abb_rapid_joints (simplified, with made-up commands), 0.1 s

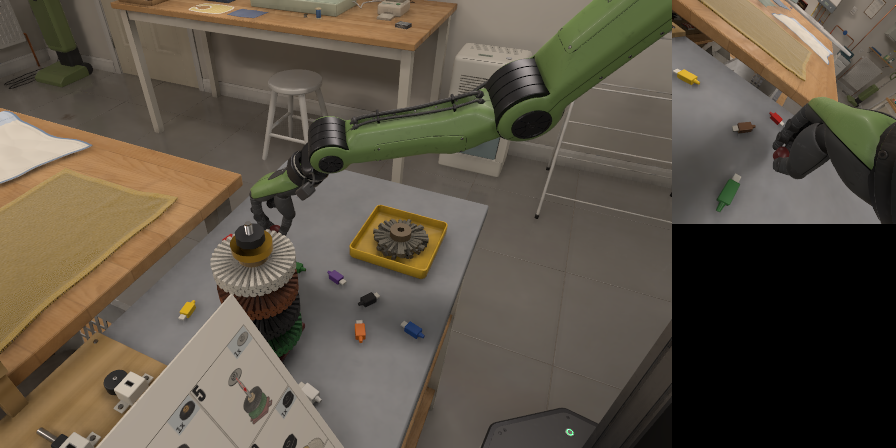R joints 23 22 55 -46 33, 587 -416 50, 3 -2 -100, 81 -58 3, 11, tips 14 31 124, 25 55 126, 6 59 125, -10 41 59. Torso joints 852. Camera 604 251 594, -15 -76 -63, -98 21 -1
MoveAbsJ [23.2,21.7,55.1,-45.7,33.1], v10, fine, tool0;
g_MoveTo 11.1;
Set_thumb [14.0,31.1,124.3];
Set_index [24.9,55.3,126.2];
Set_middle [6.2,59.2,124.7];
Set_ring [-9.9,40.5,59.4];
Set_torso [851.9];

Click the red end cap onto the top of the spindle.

MoveAbsJ [21.4,23.1,68.3,-58.4,36.1], v600, fine, tool0;
g_MoveTo 0.0;
Set_thumb [17.0,42.6,121.3];
Set_index [23.0,48.7,123.7];
Set_middle [6.0,55.7,123.1];
Set_ring [-9.9,41.0,57.7];
